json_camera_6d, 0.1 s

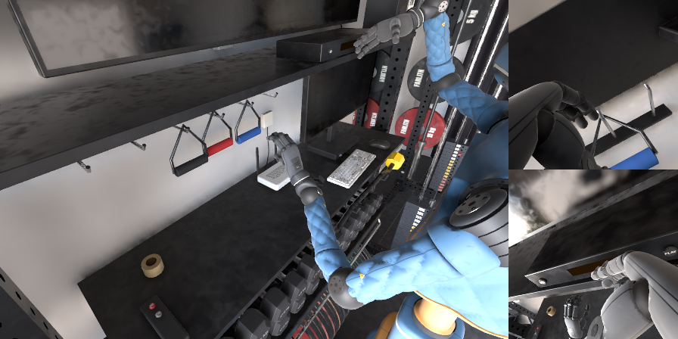R 384 -397 825, -55 77 -33, -67 -17 72, 96, tips 17 -13 122, 29 106 124, 6 107 125, -18 107 121. L 81 -84 944, -58 -39 71, 7 85 53, 64, tips 16 -6 123, 27 -86 125, 6 -87 124, -16 -87 121. Camera 722, -4 -84 -54
{"right": {"position": [0.384, -0.397, 0.825], "rotation": [-0.495, -0.618, -0.611, -0.675, -0.170, 0.718], "gripper": 0.096, "thumb": [0.017, -0.013, 0.122], "index": [0.029, 0.106, 0.124], "middle": [0.006, 0.107, 0.125], "ring": [-0.018, 0.107, 0.121]}, "left": {"position": [0.081, -0.084, 0.944], "rotation": [0.809, -0.356, 0.468, 0.068, 0.847, 0.527], "gripper": 0.064, "thumb": [0.016, -0.006, 0.123], "index": [0.027, -0.086, 0.125], "middle": [0.006, -0.087, 0.124], "ring": [-0.016, -0.087, 0.121]}}

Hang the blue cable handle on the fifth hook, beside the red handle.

{"right": {"position": [0.383, -0.397, 0.826], "rotation": [-0.495, -0.617, -0.611, -0.674, -0.171, 0.719], "gripper": 0.096, "thumb": [0.017, -0.013, 0.122], "index": [0.029, 0.106, 0.124], "middle": [0.006, 0.107, 0.125], "ring": [-0.018, 0.107, 0.121]}, "left": {"position": [0.089, -0.080, 0.938], "rotation": [0.813, -0.357, 0.459, 0.078, 0.849, 0.523], "gripper": 0.064, "thumb": [0.017, -0.006, 0.123], "index": [0.027, -0.087, 0.125], "middle": [0.006, -0.087, 0.124], "ring": [-0.016, -0.087, 0.121]}}
